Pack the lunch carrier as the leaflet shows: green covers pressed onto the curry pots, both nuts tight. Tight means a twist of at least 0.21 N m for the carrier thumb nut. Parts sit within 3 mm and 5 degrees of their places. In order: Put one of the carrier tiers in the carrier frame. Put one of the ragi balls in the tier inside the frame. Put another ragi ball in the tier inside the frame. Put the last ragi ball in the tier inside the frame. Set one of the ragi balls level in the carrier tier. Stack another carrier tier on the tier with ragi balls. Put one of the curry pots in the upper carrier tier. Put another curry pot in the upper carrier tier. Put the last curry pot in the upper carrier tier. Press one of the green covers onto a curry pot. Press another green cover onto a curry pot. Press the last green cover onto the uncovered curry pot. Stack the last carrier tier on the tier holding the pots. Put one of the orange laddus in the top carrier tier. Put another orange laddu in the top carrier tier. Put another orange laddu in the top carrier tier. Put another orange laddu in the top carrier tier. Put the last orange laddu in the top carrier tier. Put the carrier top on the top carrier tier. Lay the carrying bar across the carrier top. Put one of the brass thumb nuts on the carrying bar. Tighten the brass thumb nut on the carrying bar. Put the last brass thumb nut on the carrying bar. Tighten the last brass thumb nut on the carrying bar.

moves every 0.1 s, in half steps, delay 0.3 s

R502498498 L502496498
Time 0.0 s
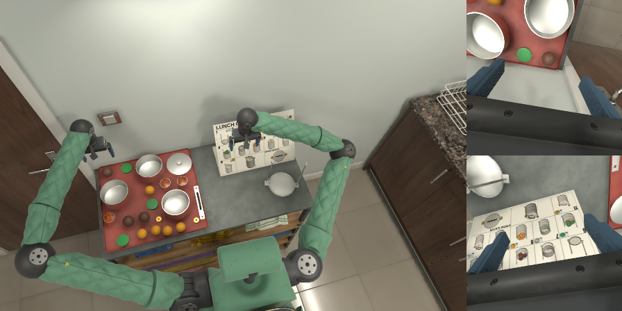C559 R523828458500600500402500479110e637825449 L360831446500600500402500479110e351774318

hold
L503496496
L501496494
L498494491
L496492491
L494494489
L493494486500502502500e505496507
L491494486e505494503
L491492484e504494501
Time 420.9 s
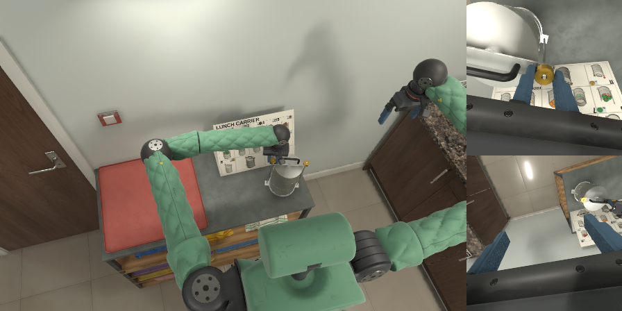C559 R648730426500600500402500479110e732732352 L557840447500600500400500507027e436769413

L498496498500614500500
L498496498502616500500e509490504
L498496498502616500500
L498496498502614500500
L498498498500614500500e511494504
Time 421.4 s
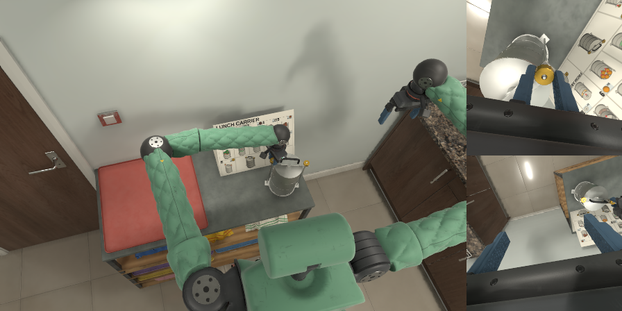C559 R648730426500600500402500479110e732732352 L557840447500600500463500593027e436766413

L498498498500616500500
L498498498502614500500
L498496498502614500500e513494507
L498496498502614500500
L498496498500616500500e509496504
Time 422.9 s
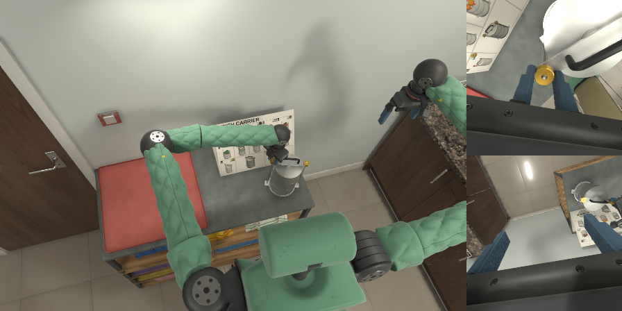C559 R648730426500600500402500479110e732732352 L557840447500600500563500422027e437758414

hold
hold
L499496496
L499496496502470500500
L499496496502426500500e511506504
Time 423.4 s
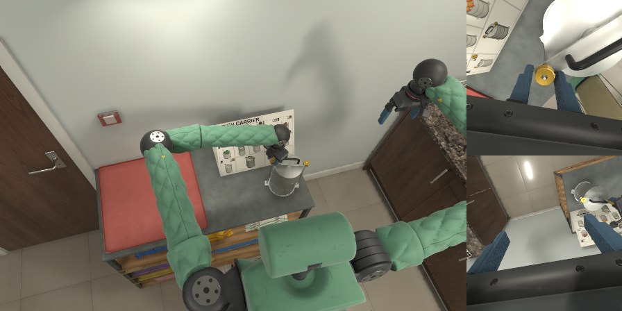C559 R648730426500600500402500479110e732732352 L557841447500600500562500422032e437758414

L498496498500396500500
L498496498500386500500
L496498497500386498500e506518501
L496498497500386498500
L498496498500386500500e509512504
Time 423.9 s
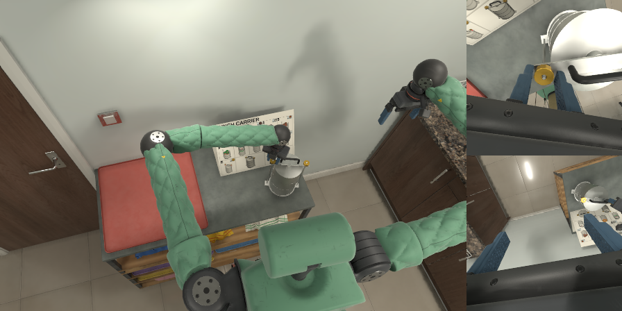C559 R648730426500600500402500479110e732732352 L557840447500600500593500464032e437758414

L499500494500386500500
L501496496500386500500e511512504
L498494500500386500500
L498498498500384500500
L497498495500384500500e508520502
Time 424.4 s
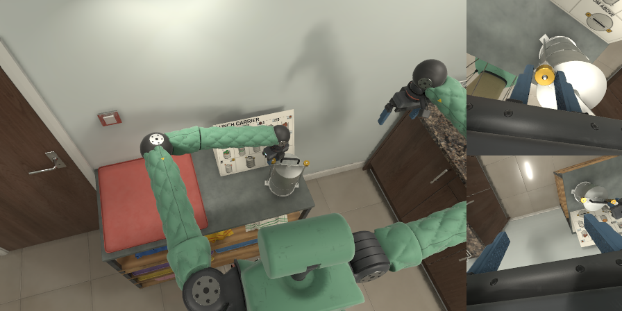C559 R648730426500600500402500479110e732733352 L557841447500600500585500553032e437762414

L499498496500384500500
L498498498500388500500e506516501
L498500498500386500500
L498496498500384500500e506518501
L498498498500388498500
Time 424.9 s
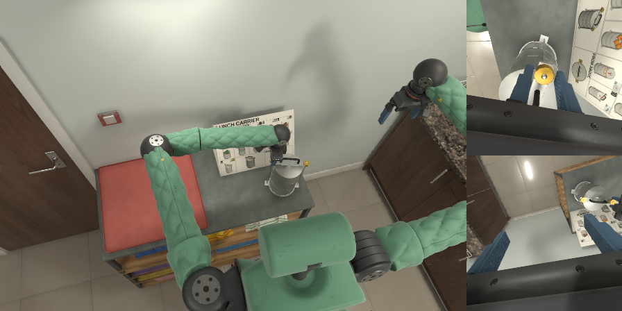C559 R648730426500600500402500479110e732732352 L557840447500600500490500600032e436764414

L498496498500388498500e508516502
L496496497500386500500
L496496497500384500500
L499498496500382500500e512522502
L499498496500384500500
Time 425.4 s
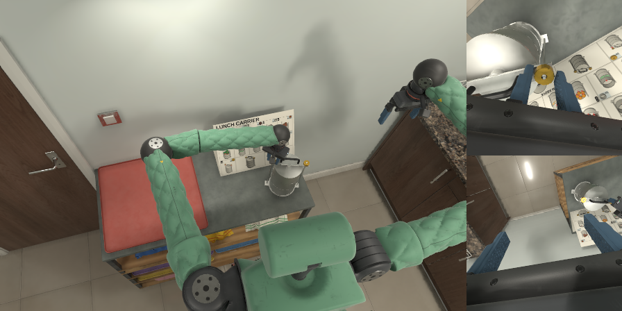C559 R648730426500600500402500479110e732732352 L557840447500600500410500544032e436768413

L498496498500386500500
L498498498500386500500e508526500
L498498498500386500500
L498496498502388500500e506524499
L498498498502412500500
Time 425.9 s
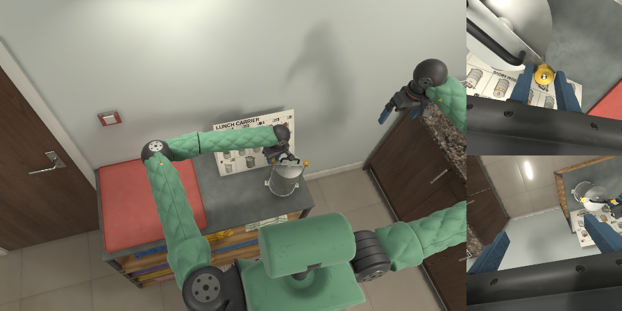C559 R648730426500600500402500479110e732732352 L557840447500600500411500454032e436772412

L498496498500456500500
hold
hold
L498498498502500498493
hold
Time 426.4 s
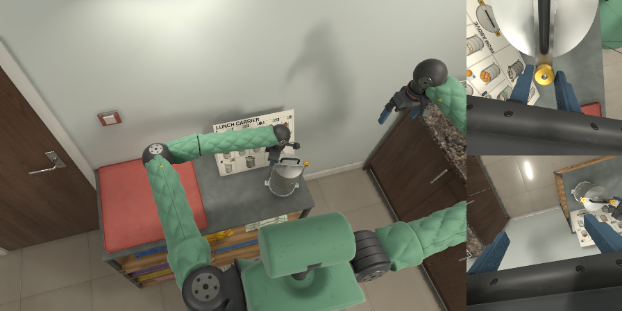C559 R648730426500600500402500479110e732732352 L557840447500600500470500405032e436777412

L497498495500500500500
L498498498500528500500e513490507
L498498498500572500500
L498498498500604500500
L498498498500614500500e511486506
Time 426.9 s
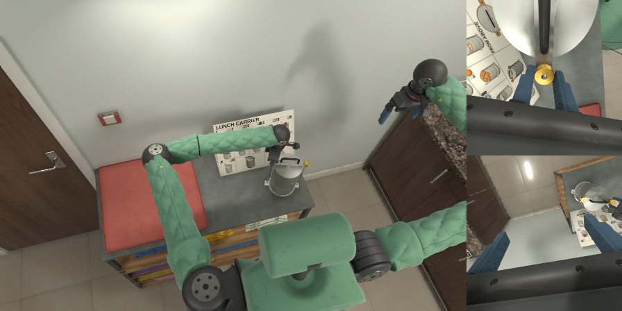C559 R648730426500600500402500479110e732732352 L557840447500600500470500404027e435777412

L498498498500614500500
L498498498502616500500e511484506
L498496498502616500500
L498496498500616500500e511484506
L498496498500614500500
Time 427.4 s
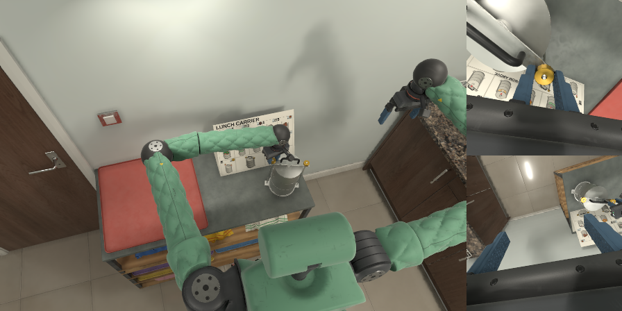C559 R648730426500600500402500479110e732732352 L557841447500600500406500467027e436772412

L498496498500612500500
L498496498502616500500e515484507
L498496498502616500500
L498496498502614500500
L498496498500616500500e509496504
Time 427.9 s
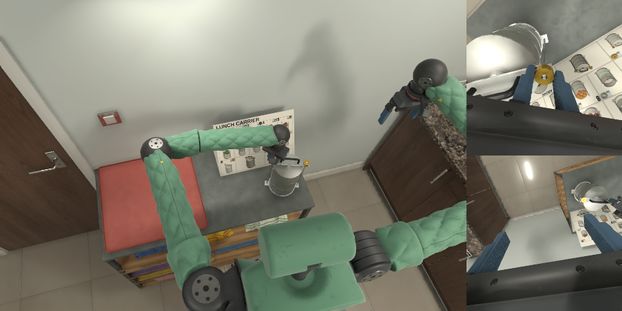C559 R648730426500600500402500479110e732732352 L557841447500600500416500555027e436768413

L498496498500616500500
L498496498502614500500e511488504
L498496498502616500500
L498496498502612500500
L498496498500614500500
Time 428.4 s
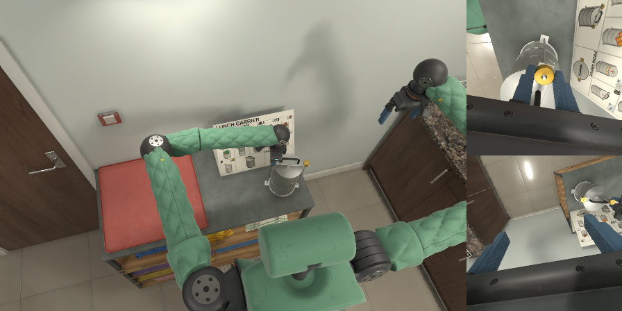C559 R648730426500600500402500479110e732732352 L557841447500600500514500599027e436764413

L498496498500614500500e513492507
L498496498502614500500
L498496498502616500500
L498496498502616500500e511494504
L498496498500614500500
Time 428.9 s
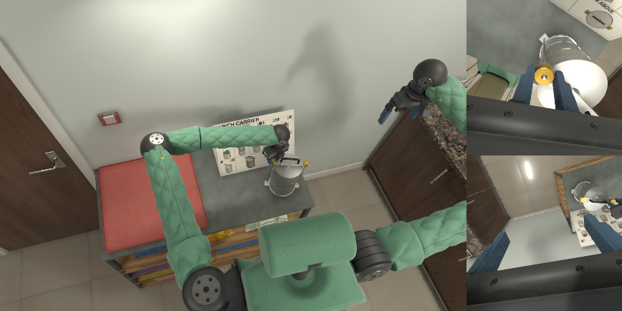C559 R648730426500600500402500479110e732732352 L557841447500600500587500549027e437761414

L498496498500616500500e511496504
L498496498500614500500
L498496498502586500500e509494504
L498496498502540500500
L498496498500510500500
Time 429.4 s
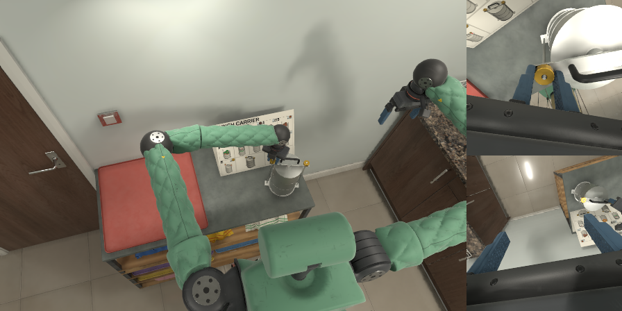C559 R648730426500600500402500479110e732732352 L557841447500600500582500442027e437759414

hold
hold
L498496498500500500504
hold
hold
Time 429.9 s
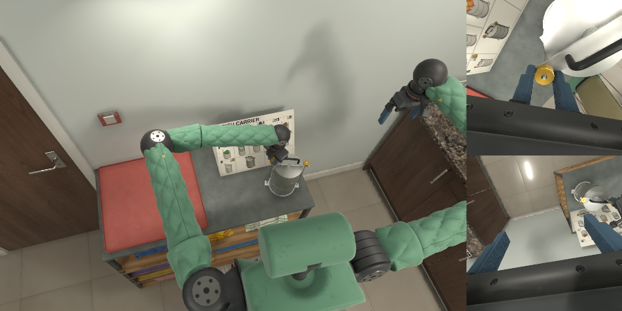C559 R648730426500600500402500479110e732732352 L557841447500600500562500422027e438757414

L497498495502470498500
L497498495502426498500
L499498496500396500500e511512504
L498496498500386500500
L498496498500386500500
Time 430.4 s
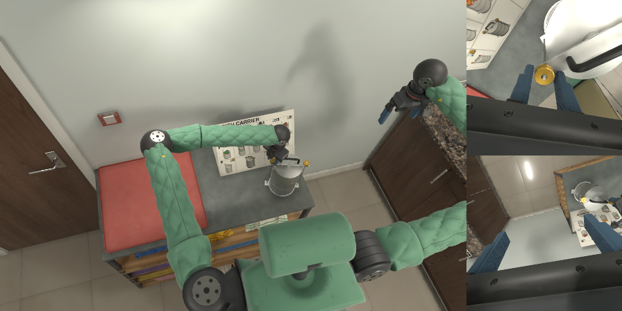C559 R648730426500600500402500479110e732732352 L557841447500600500567500426031e437758414

L498496498500386500500e508516502
L499498496500384500500
L498496498500386500500e509512504
L499502496500386498500
L498496498500384498500
